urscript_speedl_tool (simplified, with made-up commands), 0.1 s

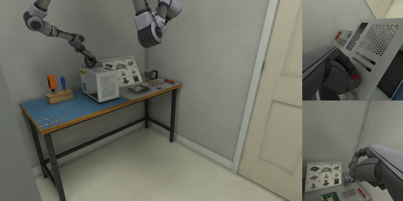R 33 22 1319, -43 79 43, 2 -47 88, 0, tips 33 78 95, 26 110 121, 5 40 64, -11 38 58, -27 36 55. L -495 331 1519, -11 99 13, -94 -6 -34, 7, tips 15 -35 124, 21 -57 125, 5 -57 125, -11 -40 65, -27 -38 58. Base. Camera 1353, 0 38 92, 100 -1 0

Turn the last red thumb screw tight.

right: speedl(in_tool([0.000, 0.000, 0.000, 0.00, 0.00, 0.00]), a=5)
right: rq_move(255)
right: set_thumb([0.000, 0.000, 0.000])
right: set_index([0.000, 0.000, 0.000])
right: set_middle([0.000, 0.000, 0.000])
right: set_ring([0.000, 0.000, 0.000])
right: set_little([0.000, 0.000, 0.000])
left: speedl(in_tool([-0.001, 0.005, 0.003, 0.01, -0.02, 0.82]), a=5)
left: rq_move(255)
left: set_thumb([0.004, -0.025, -0.012])
left: set_index([-0.010, 0.016, -0.006])
left: set_middle([0.000, 0.015, -0.007])
left: set_ring([0.000, 0.000, -0.016])
left: set_little([0.000, 0.000, -0.014])
set_base([0.000, 0.000, 0.00])
